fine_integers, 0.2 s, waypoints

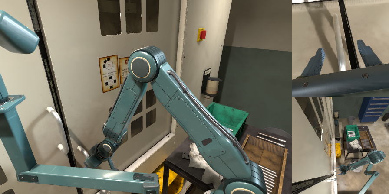R 265 447 863, 34 49 -80, -82 57 0, 70. Camera -261 253 1418, 90 -6 -42, -6 -100 0
26506,44711,86344,-11769,22565,3886,6992

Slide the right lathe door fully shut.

24609,42135,89105,-12158,23359,3457,6992
